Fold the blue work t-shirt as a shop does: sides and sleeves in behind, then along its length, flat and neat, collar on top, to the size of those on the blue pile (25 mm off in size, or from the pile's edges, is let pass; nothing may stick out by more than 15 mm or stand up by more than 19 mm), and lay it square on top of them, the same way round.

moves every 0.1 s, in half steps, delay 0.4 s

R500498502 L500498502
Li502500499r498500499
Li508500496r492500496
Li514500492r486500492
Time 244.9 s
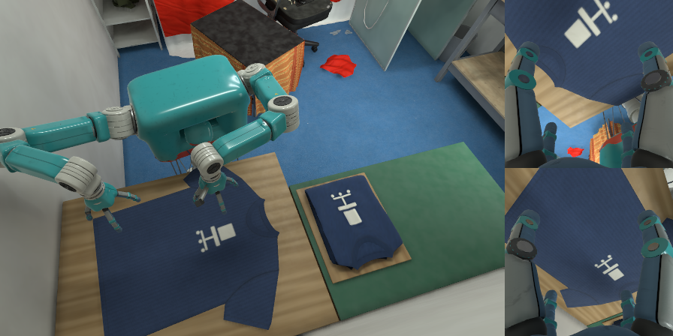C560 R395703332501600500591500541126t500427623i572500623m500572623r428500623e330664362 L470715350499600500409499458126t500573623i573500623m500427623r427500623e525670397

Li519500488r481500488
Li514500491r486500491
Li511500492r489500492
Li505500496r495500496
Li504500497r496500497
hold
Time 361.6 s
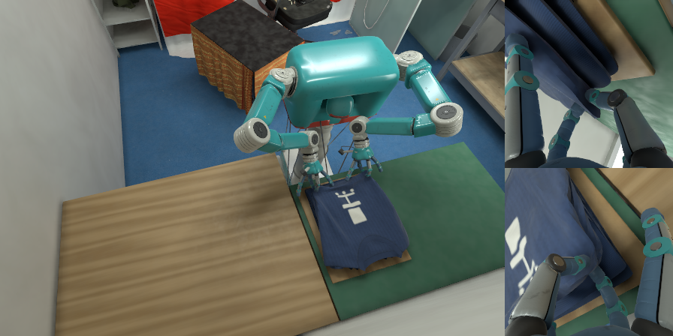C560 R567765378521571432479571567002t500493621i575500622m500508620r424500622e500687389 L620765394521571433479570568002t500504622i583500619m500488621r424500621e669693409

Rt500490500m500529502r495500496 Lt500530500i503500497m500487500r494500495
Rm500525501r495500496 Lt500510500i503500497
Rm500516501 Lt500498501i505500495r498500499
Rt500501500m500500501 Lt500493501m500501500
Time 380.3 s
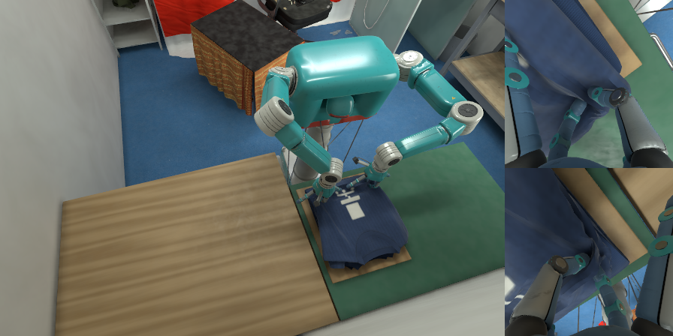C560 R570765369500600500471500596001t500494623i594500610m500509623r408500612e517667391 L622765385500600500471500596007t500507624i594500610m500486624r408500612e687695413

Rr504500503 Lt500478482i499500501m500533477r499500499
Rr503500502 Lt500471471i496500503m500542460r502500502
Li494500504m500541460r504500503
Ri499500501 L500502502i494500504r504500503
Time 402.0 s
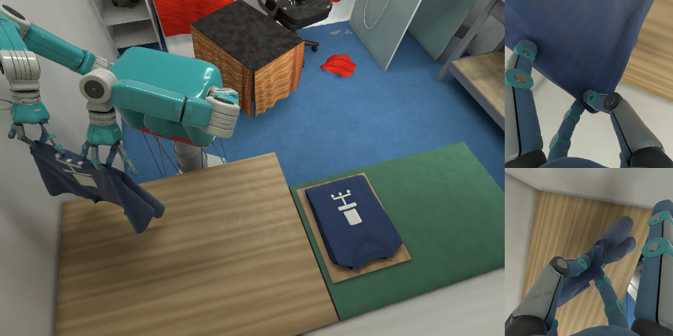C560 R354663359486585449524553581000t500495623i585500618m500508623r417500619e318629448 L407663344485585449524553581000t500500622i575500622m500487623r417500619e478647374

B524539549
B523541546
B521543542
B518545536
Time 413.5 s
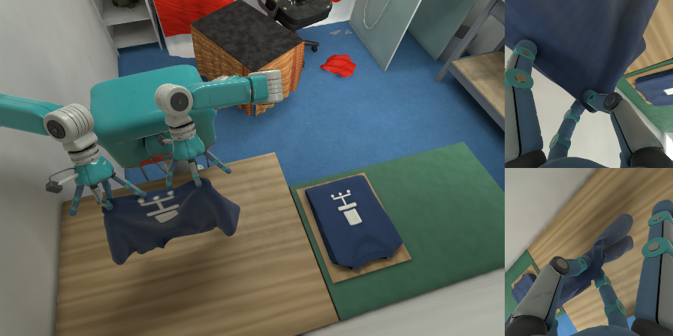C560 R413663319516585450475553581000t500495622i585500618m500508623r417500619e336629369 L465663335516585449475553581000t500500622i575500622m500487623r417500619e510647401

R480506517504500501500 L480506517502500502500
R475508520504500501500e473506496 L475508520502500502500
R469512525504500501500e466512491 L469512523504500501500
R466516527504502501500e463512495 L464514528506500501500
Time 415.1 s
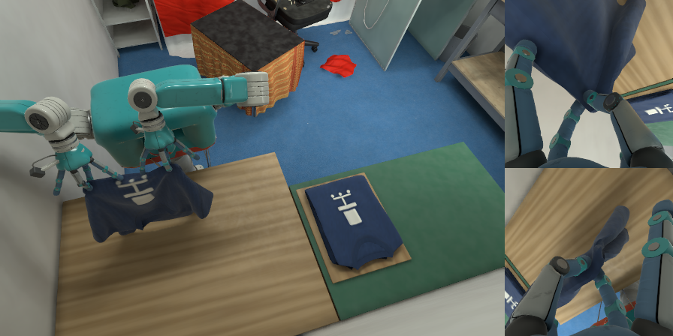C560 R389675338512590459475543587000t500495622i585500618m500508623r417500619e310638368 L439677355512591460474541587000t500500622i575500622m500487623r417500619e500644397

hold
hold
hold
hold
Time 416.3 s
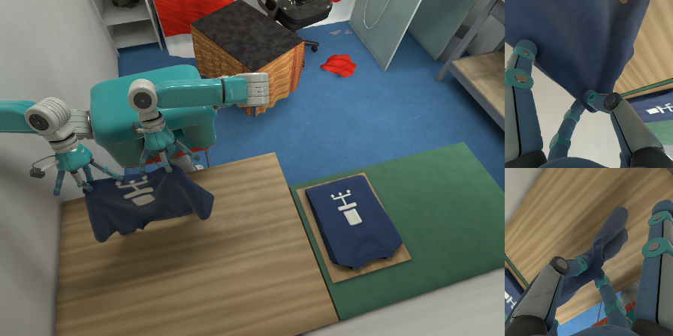C560 R388676338512591459474542587000t500495622i585500618m500508623r417500619e310638368 L440676353512591460474542587000t500500622i575500622m500487623r417500619e500645397

hold
hold
hold
hold
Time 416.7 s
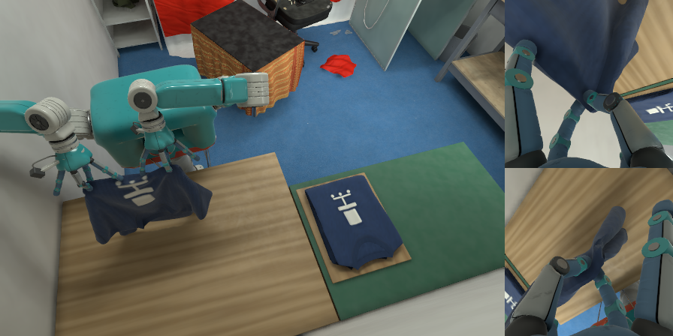C560 R388676338512591459474542587000t500495622i585500618m500508623r417500619e310638368 L440676353512591460474542587000t500500622i575500622m500487623r417500619e500645397

hold
hold
hold
hold
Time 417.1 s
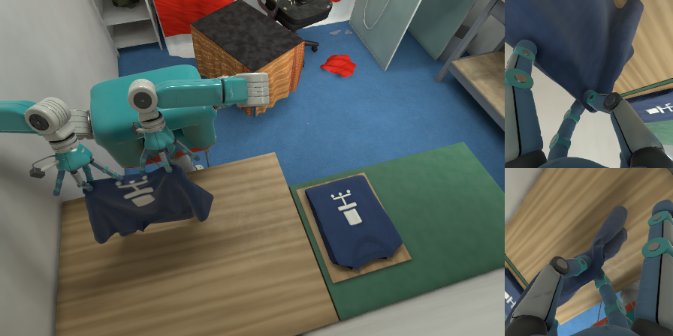C560 R388676338512591459474542587000t500495622i585500618m500508623r417500619e310638368 L440676353512591460474542587000t500500622i575500622m500487623r417500619e500645397

hold
hold
hold
hold
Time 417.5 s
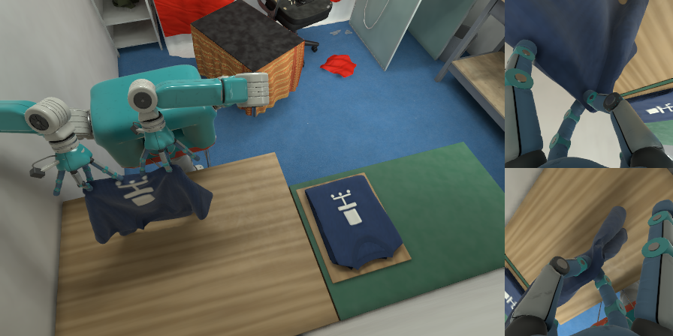C560 R388676338512591459474542587000t500495622i585500618m500508623r417500619e310638368 L440676353512591460474542587000t500500622i575500622m500487623r417500619e500645397

hold
hold
hold
hold
hold
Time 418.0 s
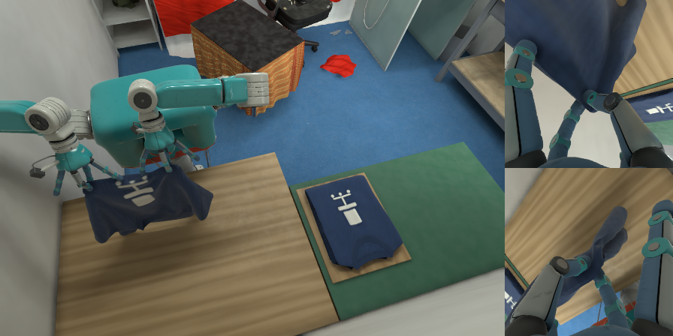C560 R388676338512591459474542587000t500495622i585500618m500508623r417500619e310638368 L440676353512591460474542587000t500500622i575500622m500487623r417500619e500645397

hold
hold
hold
hold
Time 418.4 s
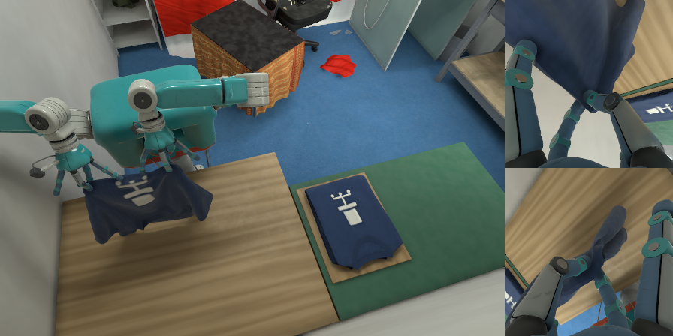C560 R388676338512591459474542587000t500495622i585500618m500508623r417500619e310638368 L440676353512591460474542587000t500500622i575500622m500487623r417500619e500645397

hold
B500500503
B500500508
B500500517
B500500525
L503496504 B500501531
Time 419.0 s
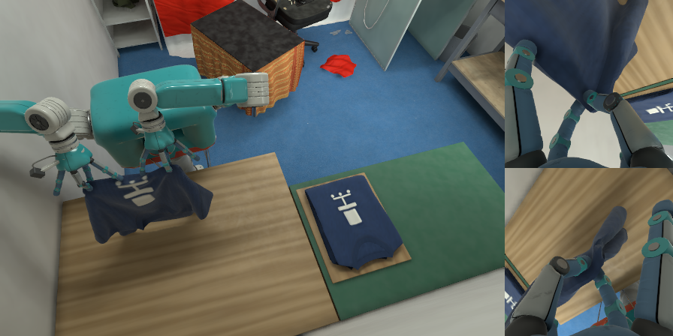C560 R388676338512591459474542587000t500495622i585500618m500508623r417500619e310638368 L440676353512591460474542587000t500500622i575500622m500487623r417500619e500645397

B500502536
B500503541
R502498500 B500504547
L500498502 B500506553
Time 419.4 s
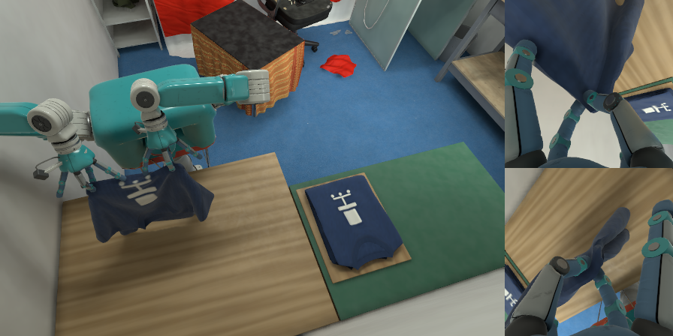C560 R393676337514591460470542585000t500495622i585500618m500508623r417500619e314638362 L444676355514591460470542585000t500500622i575500622m500487623r417500619e502645403

B500507557
B500509562
B500511566
B501512571
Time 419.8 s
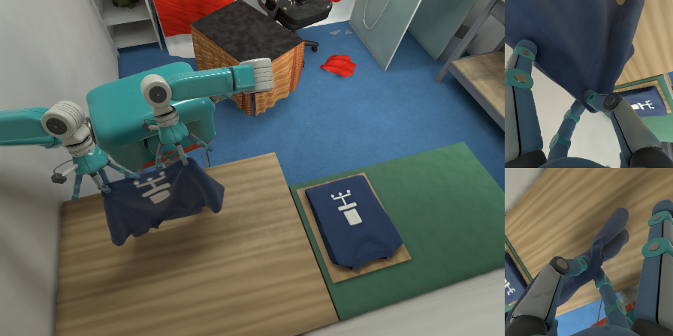C560 R403676336518591462461542582000t500495622i585500618m500508623r417500619e321638353 L452676360519591462461542582000t500500622i575500622m500487623r417500619e504645412

B501514575
R502498502 L502498502500498500500 B502516577
B503518581
R502498500500498500500 B504521579
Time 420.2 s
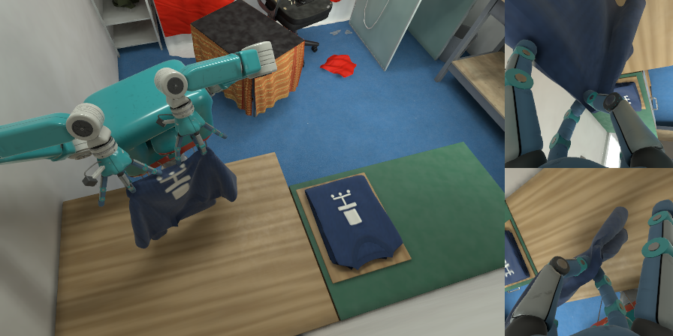C560 R420676337525591466447542573000t500495622i585500618m500508623r417500619e337637338 L464676369525591466447542573000t500500622i575500622m500487623r417500619e506645430

R502498500 B503522576
B503525574
B503527574
B503530573
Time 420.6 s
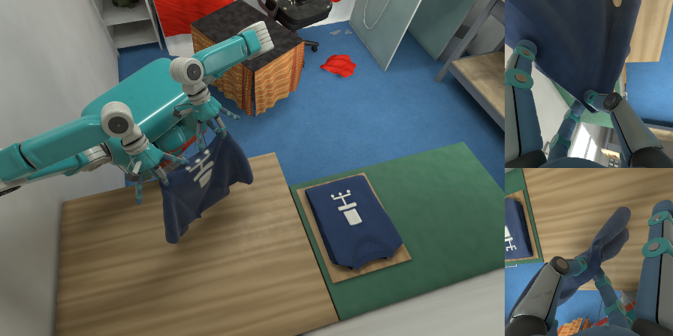C560 R442676343533591473431542558000t500495622i585500618m500508623r417500619e361637324 L477676384533591473430542558000t500500622i575500622m500487623r417500619e503644453

B502532571
B502534569
B502537565
B501539561
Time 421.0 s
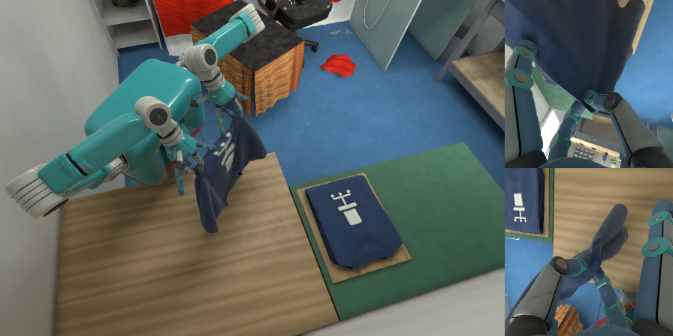C560 R465676353539591482418542538000t500495622i585500618m500508623r417500619e391638314 L488676402539591482418542538000t500500622i575500622m500487623r417500619e496644476

B501542554
B500544551
B500546546
B499548544
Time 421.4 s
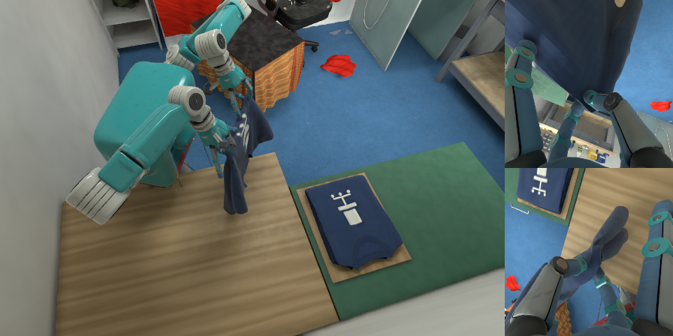C560 R485676369542591493411542516000t500495622i585500618m500508623r417500619e423638313 L495676422542591493411542516000t500500622i575500622m500487623r417500619e483645495

B499551539
B499553531
B498555525
B498556519
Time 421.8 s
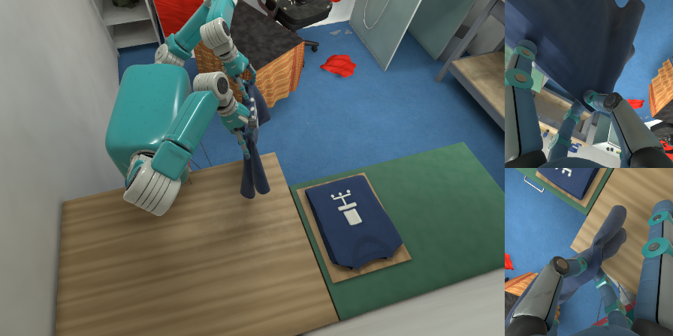C560 R498676385542591501409542497000t500495622i585500618m500508623r417500619e450638317 L497676439542591502409542497000t500500622i575500622m500488623r417500619e471645508

B497557517
B497559510
B496560508
B496560510
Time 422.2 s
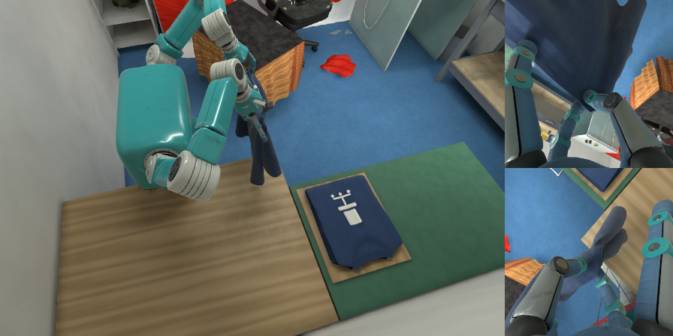C560 R507676399542591508411542483000t500495622i585500618m500508623r417500619e469638324 L497676452542591508411542483000t500500622i575500622m500488623r417500619e460644516

B496560513
R496496501 L498496500 B500560513
R498498500500502500500 B512560512
B529560490
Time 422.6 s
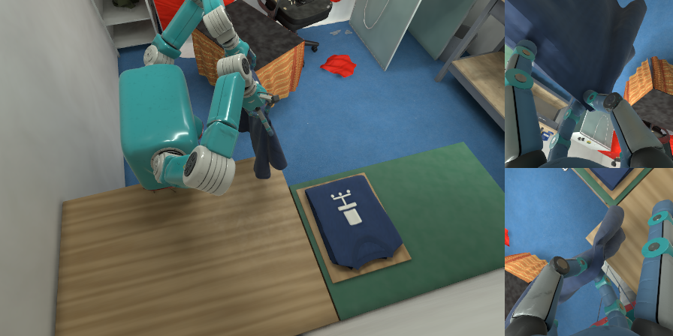C560 R510676403541591510412542479000t500495622i585500618m500508623r417500619e475638327 L497676456541591510412542479000t500500622i575500622m500488623r417500619e457645518

L510502502500502502500 B541557477
R509500493 L507500495 B549556476
B555555476
B556554476
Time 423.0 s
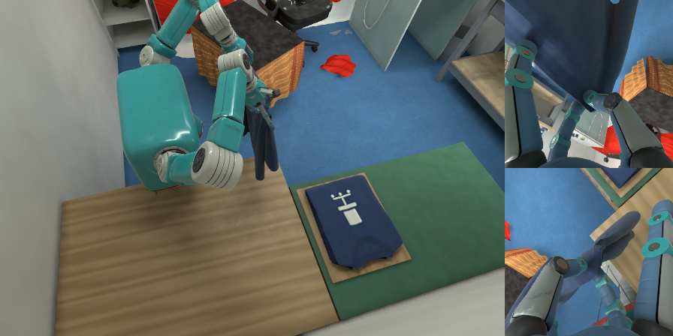C560 R511675410541590512413543474000t500495622i585500618m500508623r417500619e483637332 L495675462541590513414543474000t500500622i575500622m500488623r417500619e453644522

B552554476
B544553476
B531553476
B517552476
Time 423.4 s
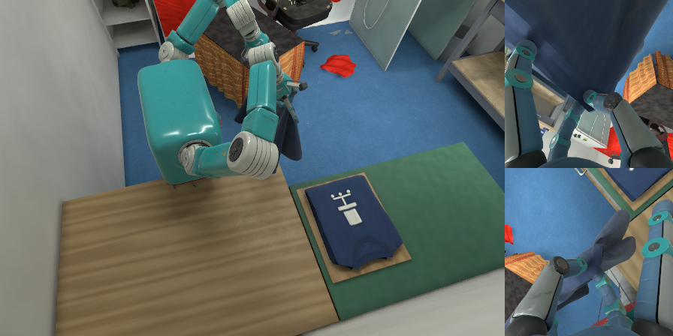C560 R532676416541591512413542474000t500495622i585500618m500508623r417500619e503638338 L516676468540591513413542475000t500500622i575500622m500488623r417500619e473645528

L491494495500500498500 B507552472
B503552464
B501551469
B500549476
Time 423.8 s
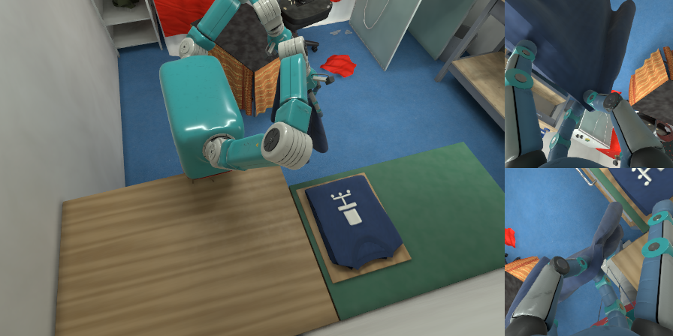C560 R550676422540591512413542474000t500495622i585500618m500508623r417500619e520638344 L535676474540591512413542474000t500500622i575500622m500488623r417500619e490645534

B500548463
R496496499 B500548448
B498545447
B497543440
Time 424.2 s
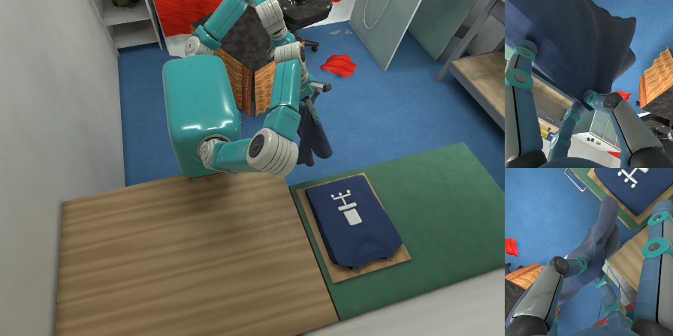C560 R547675413542590509411543482000t500495622i585500618m500508623r417500619e511637339 L536676466542590509411543482000t500500622i575500622m500488623r417500619e499645531

R500498500 B497542432
L498498498 B496540427
L499498496 B495537423
B494534427
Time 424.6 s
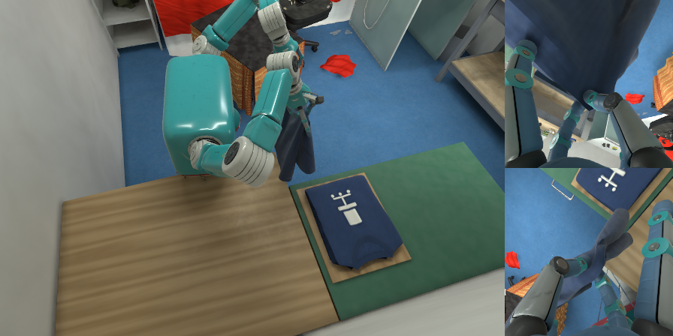C560 R542676401542591502410542495000t500495622i585500618m500508623r417500619e495638332 L539676455542591503410543495000t500500622i575500622m500488623r417500619e510645524

B494530433
B495528437
B496525436
B496524436
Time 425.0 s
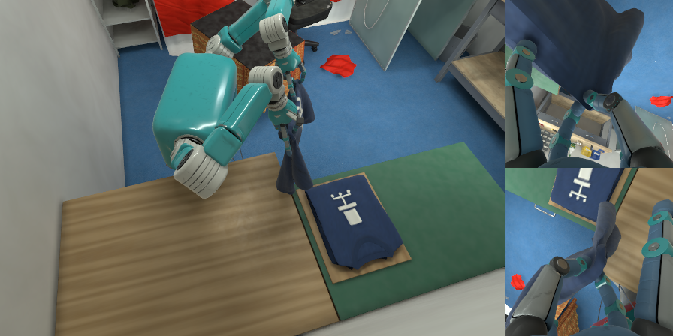C560 R529676383542591493411542516000t500495622i585500618m500508623r417500619e467638326 L539676436542591493411542516000t500500622i575500622m500488623r417500619e527645509

B497521442
B498519452
B498517457
B498516464
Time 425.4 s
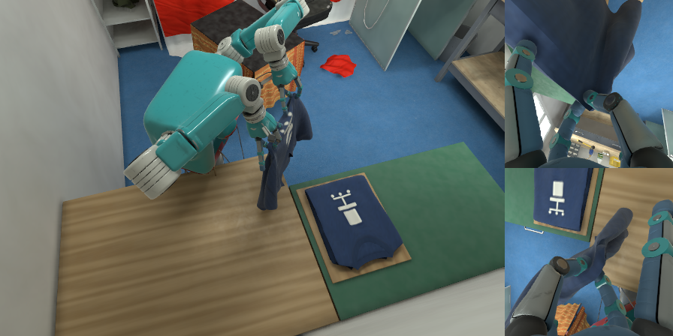C560 R511676368539591483417542536000t500495622i585500618m500508623r417500619e435638328 L533676418539591483417542536000t500500622i575500622m500488623r417500619e539645490

R498496500 B499515478
B500513490
B500513493
L496496503
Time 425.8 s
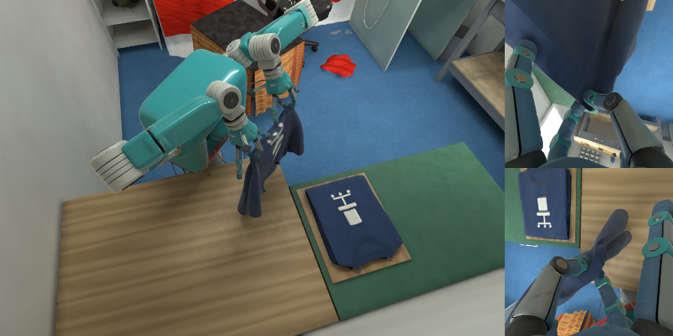C560 R501676362536591478422542547000t500495622i585500618m500508623r417500619e423638331 L529676409536591478422542546000t500500622i575500622m500488623r417500619e543645481

B500513495
B500512494
B500512493
B501512492
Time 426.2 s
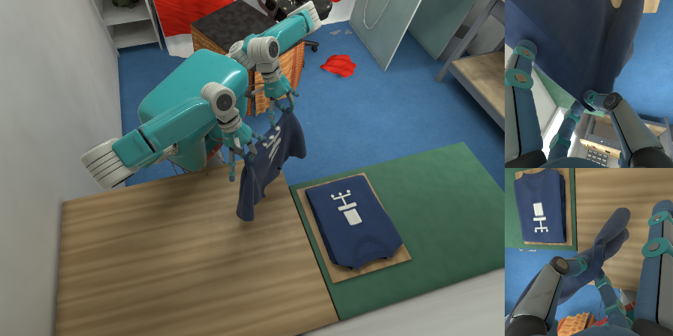C560 R498676360535591477424542550000t500495622i585500618m500508623r417500619e419638332 L527676406536591477424542549000t500500622i575500622m500488623r417500619e544645478

B501512491
B500511487
B500511487
L496496503 B500510489
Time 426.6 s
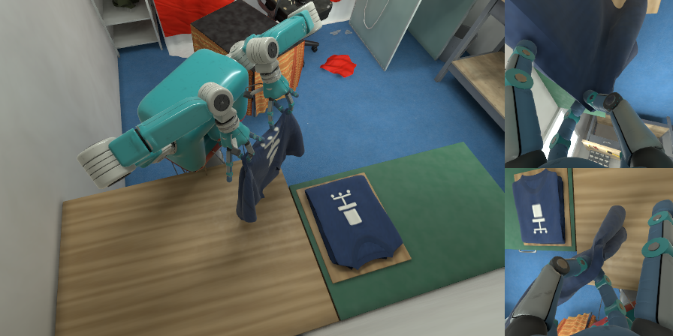C560 R496676360535591476425542551000t500495622i585500618m500508623r417500619e417638333 L527676405535591477425542551000t500500622i575500622m500488623r417500619e545645477

B501510487
B501509485
B501509482
B500508484
